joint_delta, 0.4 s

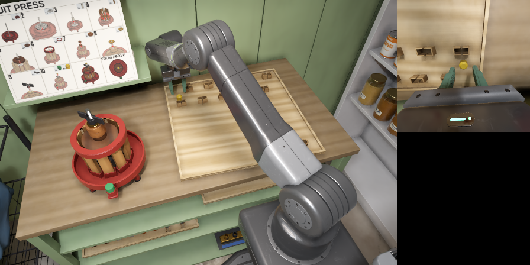R joints -19 71 38 0 70 20, 759 171 57, 0 0 -100, 2 100 0, 42. Torso joints 544. Base. Camera -163 300 833, 64 -14 -75, -27 -96 -5

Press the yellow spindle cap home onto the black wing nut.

R500525501500475500500 B500500500
